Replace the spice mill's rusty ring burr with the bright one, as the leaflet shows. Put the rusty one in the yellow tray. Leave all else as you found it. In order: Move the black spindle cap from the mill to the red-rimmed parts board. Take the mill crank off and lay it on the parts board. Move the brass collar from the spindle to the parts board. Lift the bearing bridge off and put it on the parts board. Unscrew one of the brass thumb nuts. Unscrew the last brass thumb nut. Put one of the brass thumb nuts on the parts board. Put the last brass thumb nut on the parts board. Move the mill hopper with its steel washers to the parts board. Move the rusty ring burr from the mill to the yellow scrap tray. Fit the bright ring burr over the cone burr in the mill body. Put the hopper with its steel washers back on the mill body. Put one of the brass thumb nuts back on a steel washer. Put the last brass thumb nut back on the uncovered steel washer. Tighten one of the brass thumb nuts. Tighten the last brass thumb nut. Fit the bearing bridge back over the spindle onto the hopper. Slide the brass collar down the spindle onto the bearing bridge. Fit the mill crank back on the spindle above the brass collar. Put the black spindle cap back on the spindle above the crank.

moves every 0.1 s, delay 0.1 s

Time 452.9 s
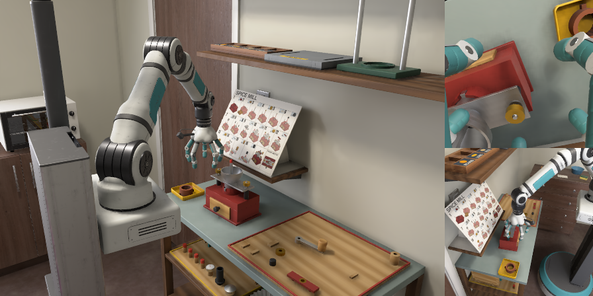C520 R486653633500600500559500581114t500434647i562480647m538552647r462552647l439480647e462536550

Rt500489500i511496500m507510500r493510500l488496500
R499499498t500489500i511496500m507509500r493510500l488496500
Rt500488500i511496500m507509500r493509500l489496500
Rt500489500i511496500m507509500r493509500l489496500
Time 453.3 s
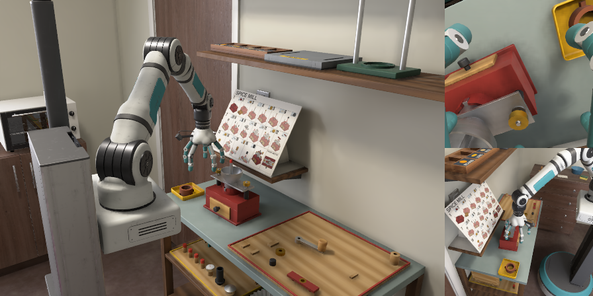C520 R485654633500600500562500578143t500421647i575476647m546564647r453564647l425476647e461536550

Rt500491500i509497500m505507500r495507500l492497500
Rm503504500
Ri502500500
hold
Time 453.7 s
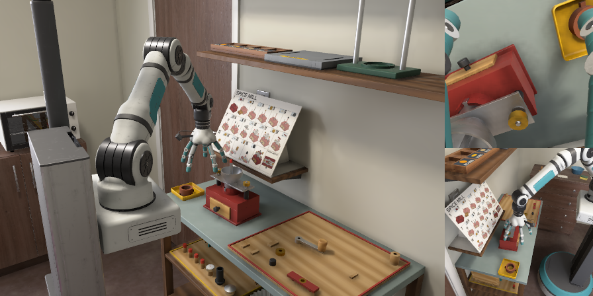C520 R485654633500600500562500578158t500410647i586472647m553573647r447573647l415472647e461536550

hold
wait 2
R500509499
R500519499
R500522499
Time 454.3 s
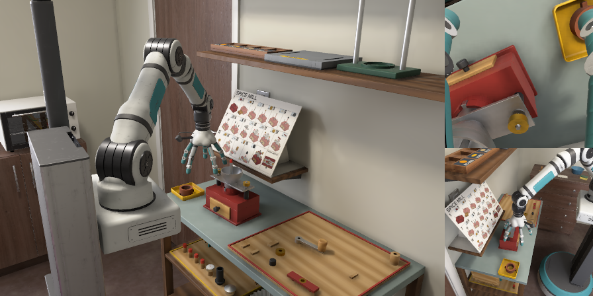C520 R485657633500600500562500578158t500410647i586472647m553573647r447573647l415472647e461537551

R499518497
R495511490
R489503485
R479498485
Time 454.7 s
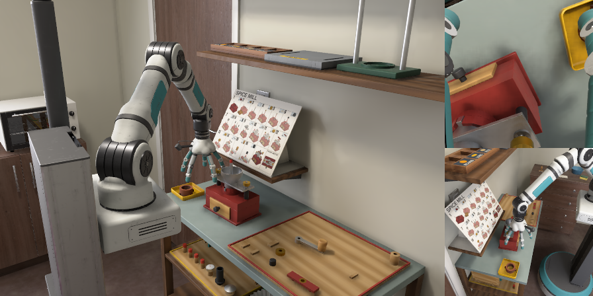C520 R484665631500600500562500578158t500410647i586472647m553573647r446575646l415472647e462540553

R471498489
R471499498r507492504
R477499506r511491506
R492499513r509495503
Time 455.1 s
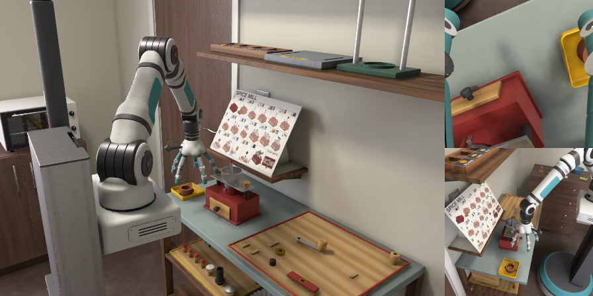C520 R473664628501600500563499578158t500410647i586472647m553573647r444572646l415472647e457536551

R508500514r503500501
R521499512r500503499
R527499507
R526499499r493508497
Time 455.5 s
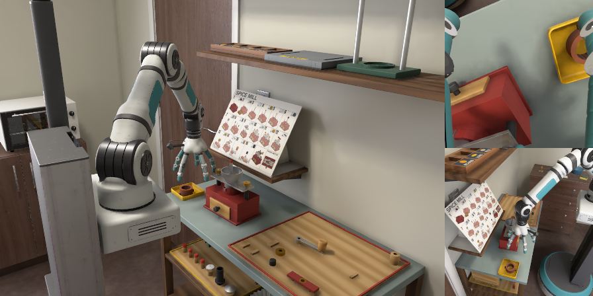C520 R477664635500600500562500579157t500410647i586472647m553573647r456566650l415472647e458540554

R520499491r489509496
R507499484r490506496
R493498482r493501498
R480498485r499498500
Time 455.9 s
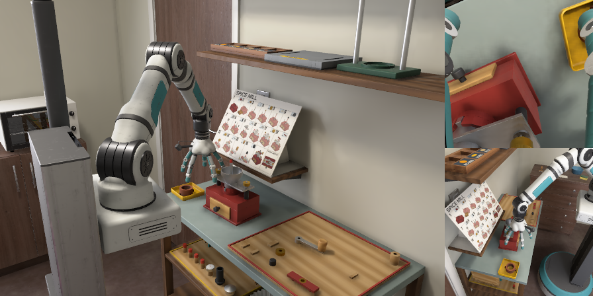C520 R484665631500600500562500579158t500410647i586472647m553573647r446577646l415472647e462540553

R472499490r501495502
R472500498r507492505
R477499506r511490506
R493499513r509494504
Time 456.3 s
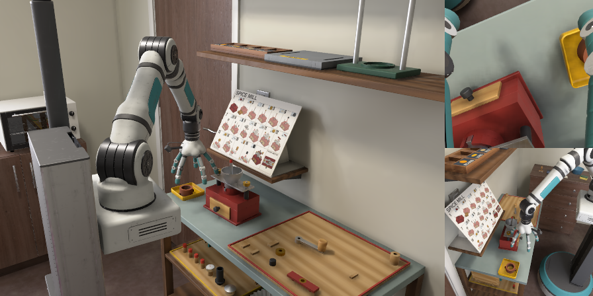C520 R473664628501600500563499578158t500410647i586472647m553573647r442573646l415472647e457536551

R508500515r504499501
R521499512r501503500
R527499507r500504499
R527499499r493509496
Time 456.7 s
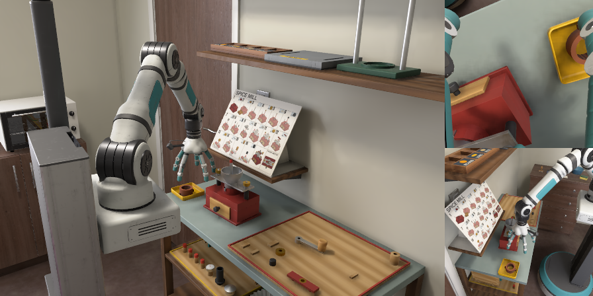C520 R477664635500600500562500579157t500410647i586472647m553573647r456565651l415472647e458540554

R521500491r489509495
R507499484r487506495
R492498482r493502497
R480498485r499499500
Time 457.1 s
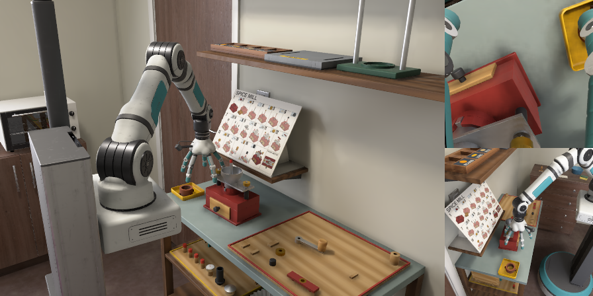C520 R483665630500600500562500579158t500410647i586472647m553573647r444577645l415472647e461539552

R473499490r502496502
R472499498r508493505
R477499506r511490507
R492499513r512495505
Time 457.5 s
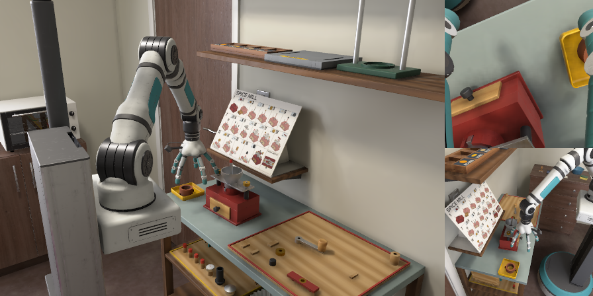C520 R473664628501600500563499578158t500410647i586472647m553573647r442573645l415472647e457536551

R508500515r504499501
R521499512r501502500
R527499507r498503499
R526499499r493507497
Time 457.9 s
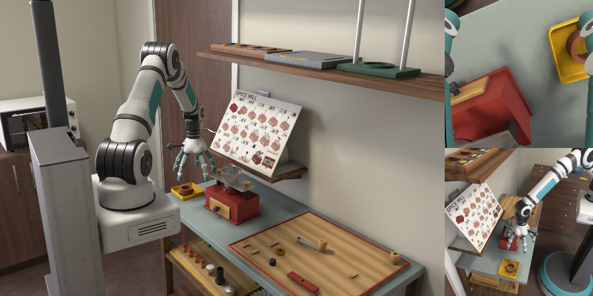C520 R479665635500600500561500579158t500410647i586472647m553573647r457568650l415472647e459541555

R520500490r489508496
R507499484r491505496
R493498483r494500498
R480499485r499498500
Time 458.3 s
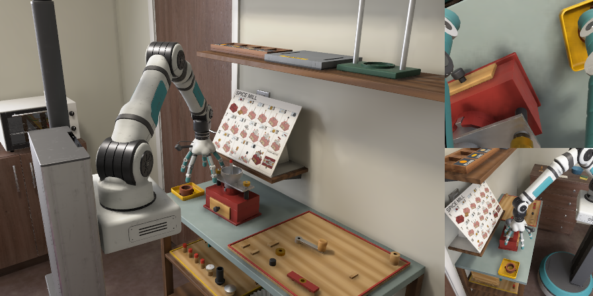C520 R484665631500600500562500579158t500410647i586472647m553573647r446576646l415472647e462540553

R473499490r501495502
R472499498r507492505
R477499506r511490506
R492499513r512496504
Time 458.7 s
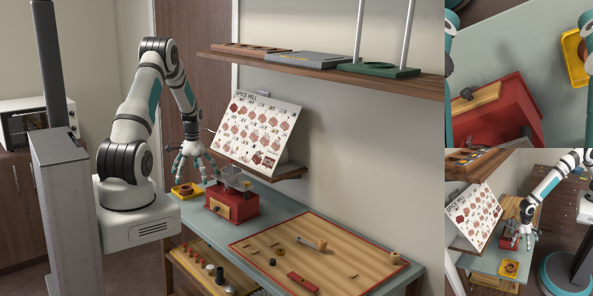C520 R473665628500600500563499578158t500410647i586472647m553573647r442573645l415472647e457536551

R508500515r504500501
R521499512r501503500
R527499506r498503499
R526499499
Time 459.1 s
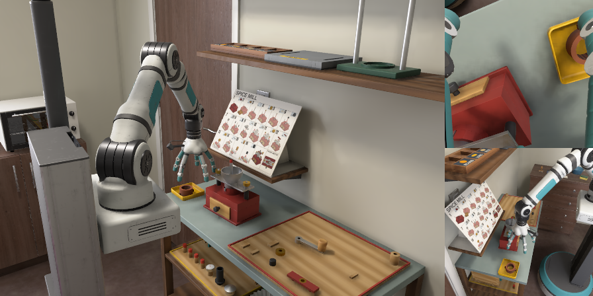C520 R479665635500600500561500579158t500410647i586472647m553573647r457568650l415472647e460541555

R521499492r489507496
R512499491r490505496
Rr494501498
Rr499499500
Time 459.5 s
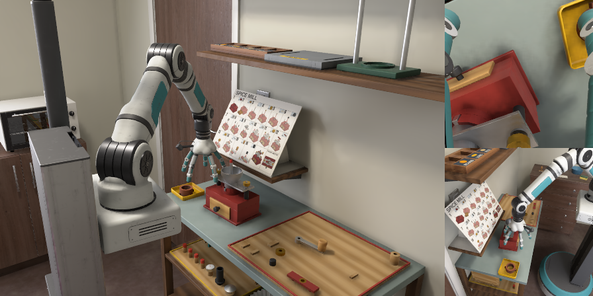C520 R485665633500600500562500579158t500410647i586472647m553573647r446575646l415472647e462541554

Rr501497501
R499499498
R495498491
R489498485
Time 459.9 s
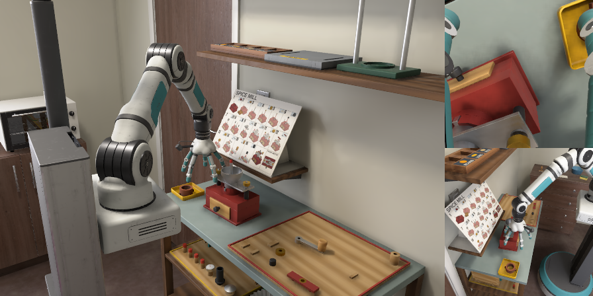C520 R484665632500600500562500578158t500410647i586472647m553573647r446573646l415472647e462540553

R480498485
R473499490r503497502
R472499498r508493505
R477499506r511492506
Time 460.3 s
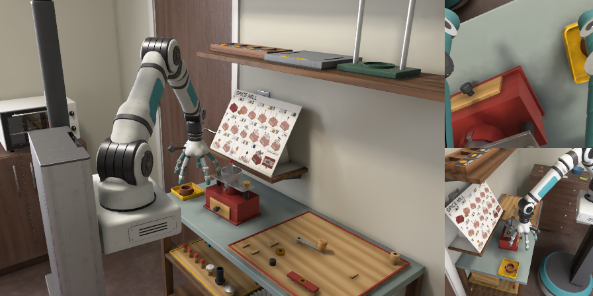C520 R476665627500600500563500578158t500410647i586472647m553573647r438575643l415472647e459537551

R492499513r509495504
R507499515r503500501
R521499512r500502499
R527499507r499503499
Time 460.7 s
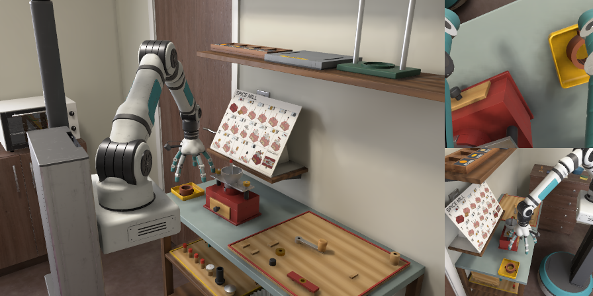C520 R475665634500600500562500578158t500410647i586472647m553573647r450568649l415472647e457539554

R526499499r493506497
R520500490r489508496
R507499483r490505496
R493498482r493501497
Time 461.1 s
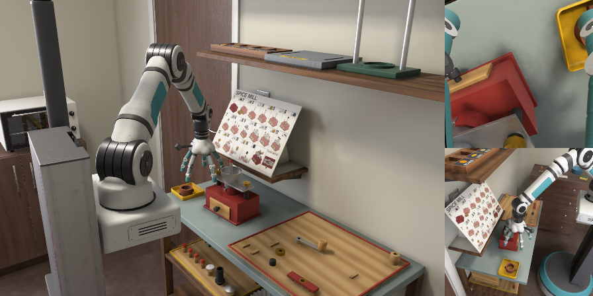C520 R484665633500600500562500579158t500410647i586472647m553573647r448575647l415472647e462541554

R480498486r499499500
R472499491r501496502
R472500498r507494505
R478499506r511490507
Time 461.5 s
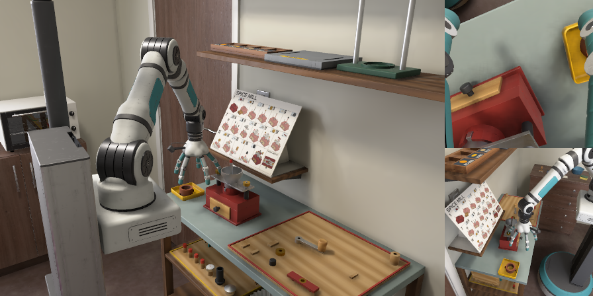C520 R475665628500600500563500578158t500410647i586472647m553573647r438574644l415472647e457537551

R493499513r513495505
R508500514r505499501
R520499512r501502499
R526499507
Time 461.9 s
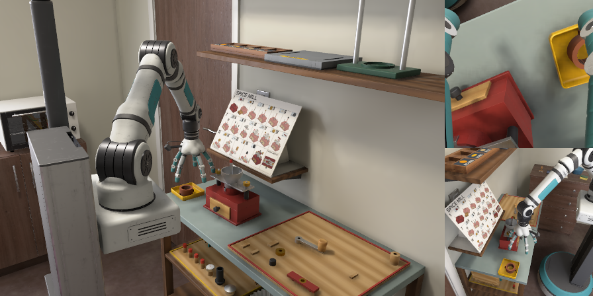C520 R475665633500600500562500578158t500410647i586472647m553573647r451568649l415472647e457539554

R526499499r493507497
R521499491r489508496
R508499484r487505496
R493498482r492502497
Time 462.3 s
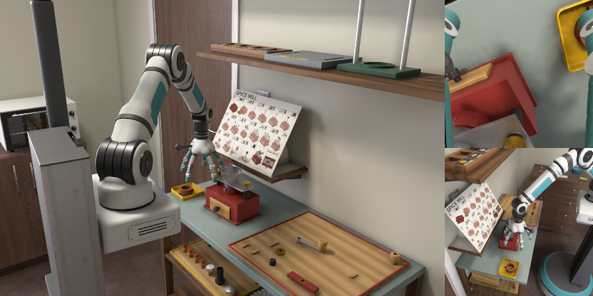C520 R484665632500600500562500579158t500410647i586472647m553573647r447575646l415472647e462540553

R480498485r499499500
R473499490r502497501
R472500498r508494504
R477499506r510491506
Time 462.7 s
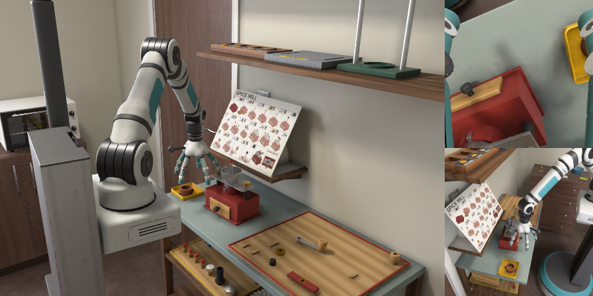C520 R475665627500600500563500578158t500410647i586472647m553573647r439574644l415472647e457537551

R492499513r509495504
R508500515r503499501
R521499512r501502500
R527499507
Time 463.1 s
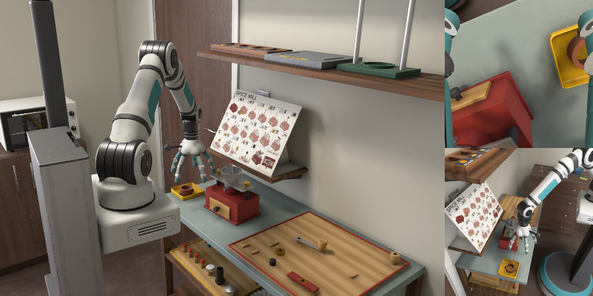C520 R475665633500600500562500578158t500410647i586472647m553573647r450567649l415472647e457539554

R527499499r493508497
R522500492r489509496
R512499491r490506496
Rr495501498
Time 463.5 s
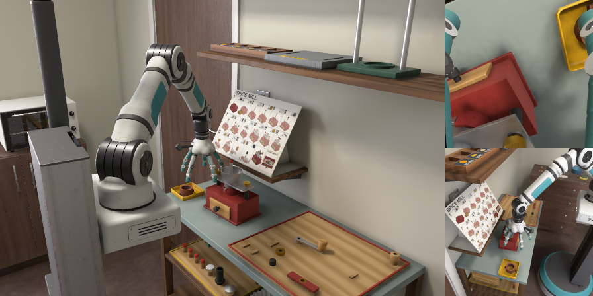C520 R485666633500600500562500579158t500410647i586472647m553573647r448575647l415472647e462542554

Rr499498500
Rr501497501
hold
hold
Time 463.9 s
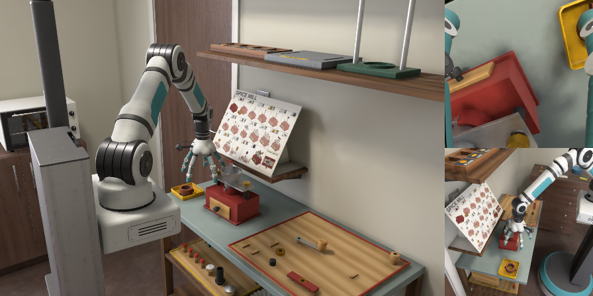C520 R485665633500600500562500579158t500410647i586472647m553573647r446574646l415472647e462541554

R496498491
R490498484
R480498485
R472499490
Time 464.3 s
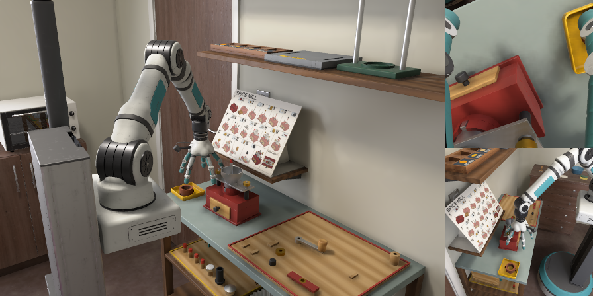C520 R482665629500600500562500578158t500410647i586472647m553573647r444577644l415472647e461539552

R471499498r507493504
R477498506r511491506
R492499513r509495504
R508500514r503500501
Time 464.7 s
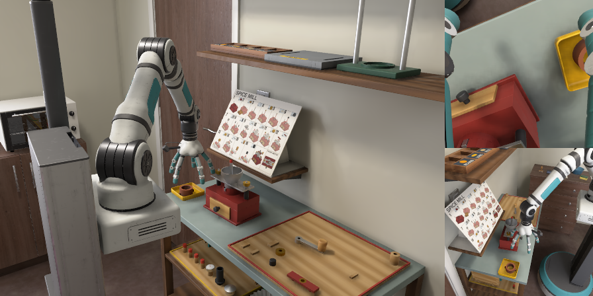C520 R472665631501600500562500578158t500410647i586472647m553573647r447570647l415472647e456538553

R521499512r500502500
R526499507r499503499
R526499499r492508496
R521500491r489509495
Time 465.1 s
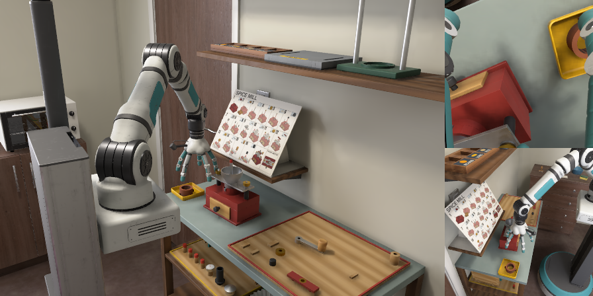C520 R480665635500600500561500579158t500410647i586472647m553573647r458569650l415472647e460541555

R510499485r489506495
R497498484r493502497
R488499486r498498500
R483499489r501497502
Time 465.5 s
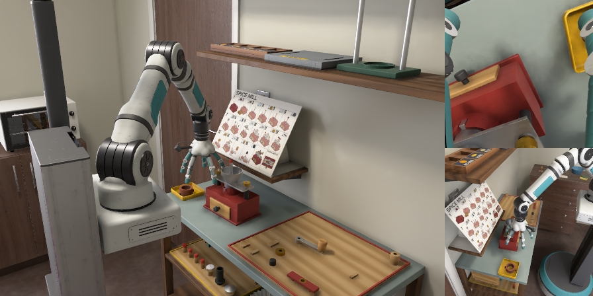C520 R483665629500600500562500579158t500410647i586472647m553573647r445576645l415472647e462539553

R479499493r504496503
R477499497r507495504
R480499503r510493505
R486499508r509496504
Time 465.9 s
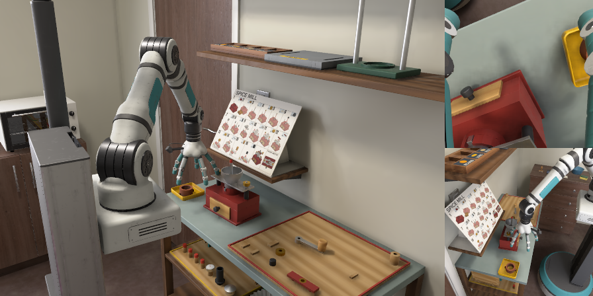C520 R475665627500600500563500578158t500410647i586472647m553573647r443573646l415472647e458537551

R495499511r504499501
R503499512r500501500
R511499511r498502499
R517499509r498502499
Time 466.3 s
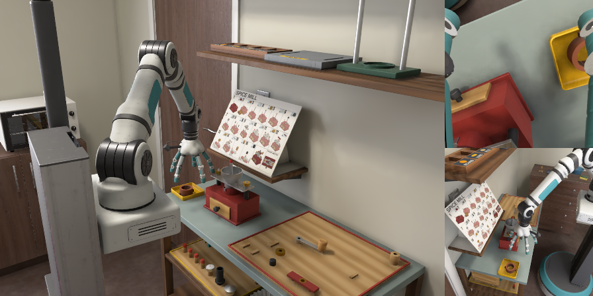C520 R474665633500600500562500578158t500410647i586472647m553573647r449571648l415472647e457539554

R520499505r497502498
R521499500r494504497
R518499493r492504496
R513499488r492503497
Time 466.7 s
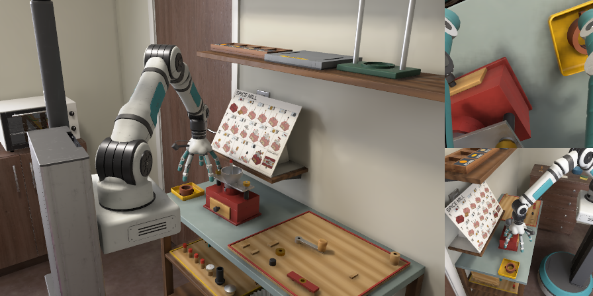C520 R482665635500600500561500579158t500410647i586472647m553573647r450573647l415472647e460542555

R504498486r495501498
R496498486r500500501
R489499486r502499501
R484499489
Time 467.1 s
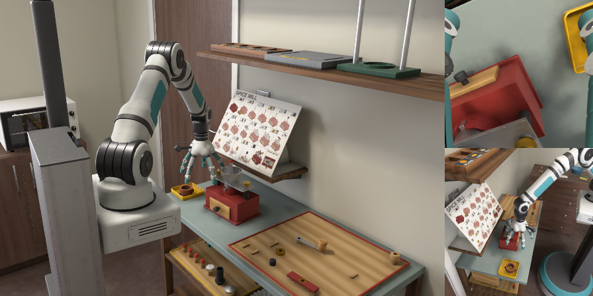C520 R483665630500600500562500578158t500410647i586472647m553573647r444575645l415472647e462540553

R480500493r504497502
R477499497r508494504
R479498503r510493505
R485499508r510495504
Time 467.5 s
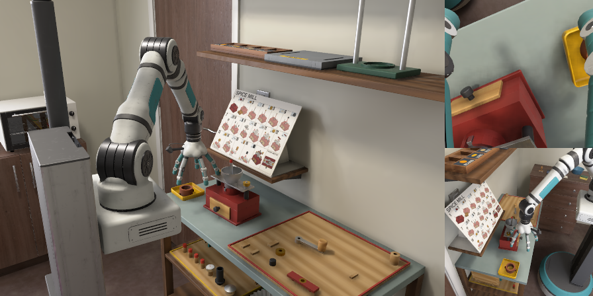C520 R475665627500600500563500578158t500410647i586472647m553573647r443573646l415472647e458537551

R495500511r504499501
R503499512r500502500
R512499511r498503499
R517499509
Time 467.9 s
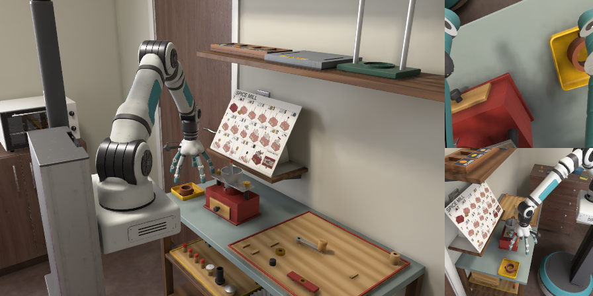C520 R474666633500600500562500578158t500410647i586472647m553573647r449572648l415472647e457539554

R520498505
R521499500r494504497
R518499493r491505497
R512499489r492502497
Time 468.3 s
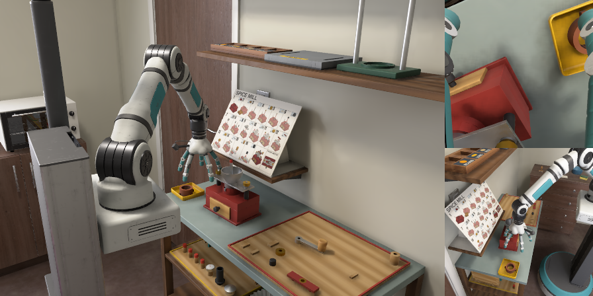C520 R482666635500600500562500579158t500410647i586472647m553573647r450573647l415472647e461542555

R505498492r495501498
R501498497r500499500
Rr502499501
hold
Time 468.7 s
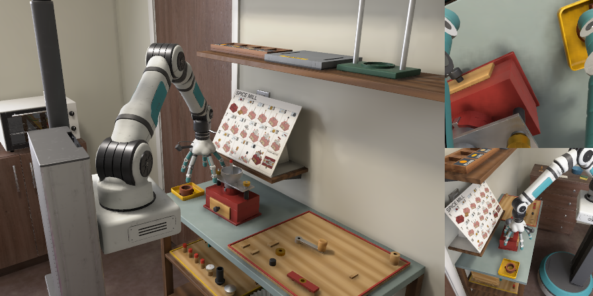C520 R484665633500600500562500579158t500410647i586472647m553573647r445574645l415472647e462541554

R499499498r502499501
R498499493
R495499487
R490499486
R484499488
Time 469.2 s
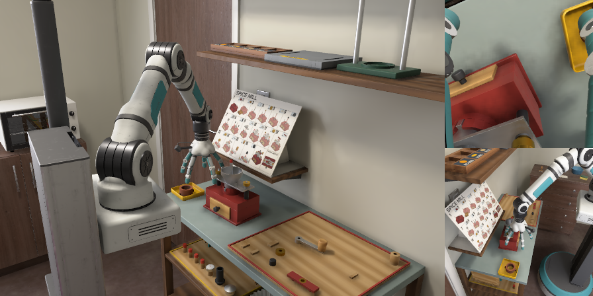C520 R484666630500600500562500578158t500410647i586472647m553573647r446574646l415472647e462540553

R478499492r504496502
R476499497r507494504
R480498504r509494504
R486499508r508498503
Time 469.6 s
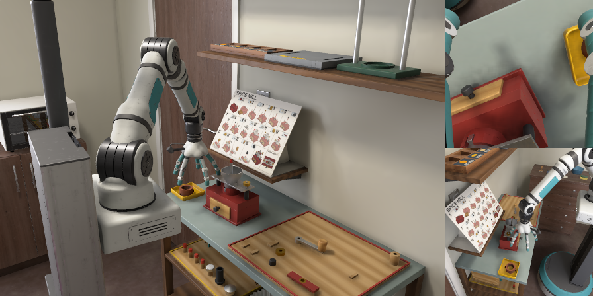C520 R476666627500600500563500578158t500410647i586472647m553573647r443573646l415472647e458537551

R495500511r502500500
R503499513r499502499
R511498511
R517498509
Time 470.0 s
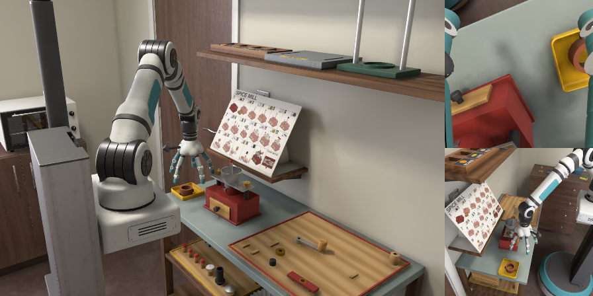C520 R473666632500600500562500578158t500410647i586472647m553573647r449571647l415472647e457539554

R520498505r497502499
R521499499
R517499493r493502498
R512499488r494501499
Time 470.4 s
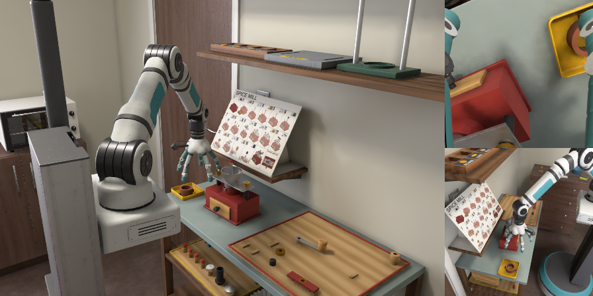C520 R482666635500600500562500579158t500410647i586472647m553573647r449574647l415472647e461542555

R504499486r496500499
R496499486r500499500
R489499487r502499501
R484498489
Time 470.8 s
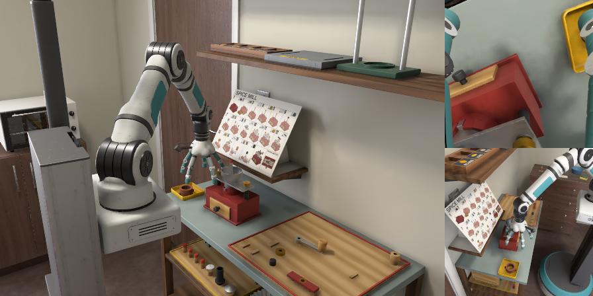C520 R483666630500600500562500578158t500410647i586472647m553573647r444574646l415472647e462540553

R479499492r505497502
R477499497r508495504
R480499504r510494504
R485499509r509497503
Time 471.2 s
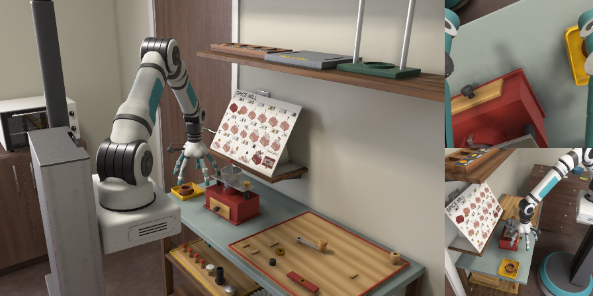C520 R476666627500600500563500578158t500410647i586472647m553573647r442573645l415472647e458537551

R495499510r503499501
R503498512r499501500
R512499511r497502499
R517499509
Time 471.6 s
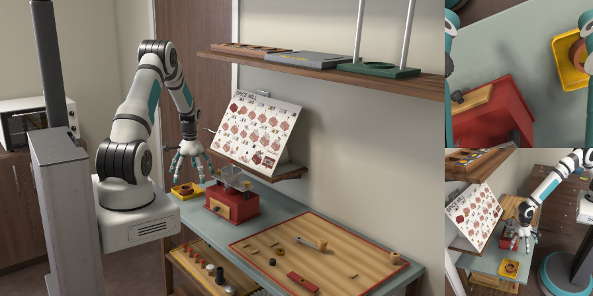C520 R473666632500600500562500578158t500410647i586472647m553573647r450571648l415472647e457539554

R520499505r497503498
R521499500r495503498
R518499493r492504497
R512499489r493502497
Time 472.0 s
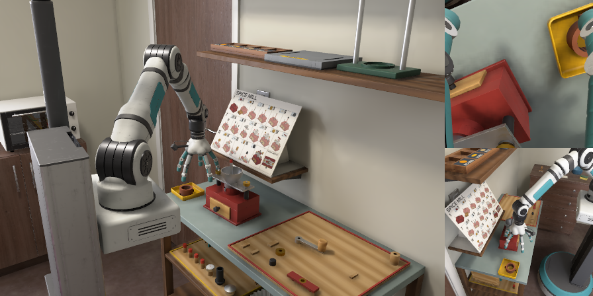C520 R481666636500600500561500579158t500410647i586472647m553573647r452572648l415472647e460542555

R505498492r495501498
R501498497r500499500
Rr502499501
hold
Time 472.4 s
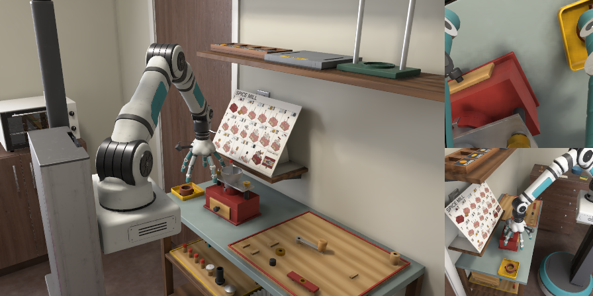C520 R484666633500600500562500579158t500410647i586472647m553573647r444574645l415472647e462541554

R500497499
R500487498
R500474498500499500500
R501462496500495500500
